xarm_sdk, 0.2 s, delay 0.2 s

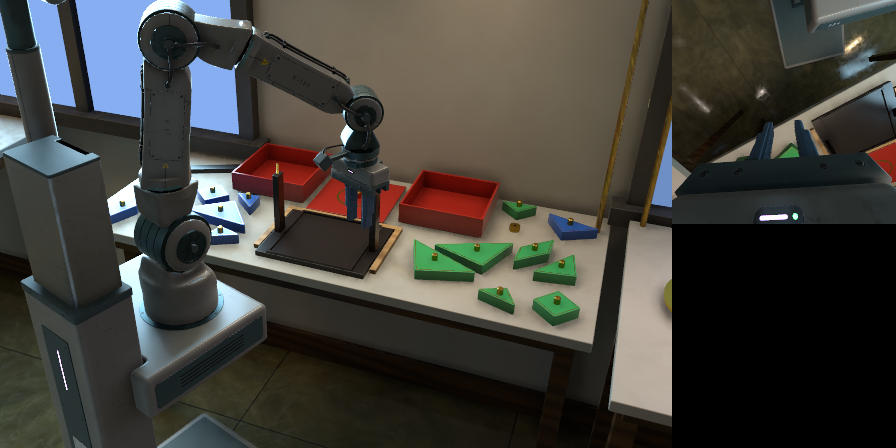R 325 -237 239, 0 0 -100, 14 99 0, 30. Base. Camera -656 -989 939, 67 55 -50, 64 -77 0
arm.set_servo_cartesian([325.0, -237.0, 238.6, -179.9, -0.2, 171.8])
arm.set_gripper_position(229)
base.move(0.0, 0.0, 0.0)

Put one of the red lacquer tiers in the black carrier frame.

arm.set_servo_cartesian([447.6, -218.7, 201.5, -180.4, 0.2, 152.3])
base.move(-0.1, 0.0, 0.0)
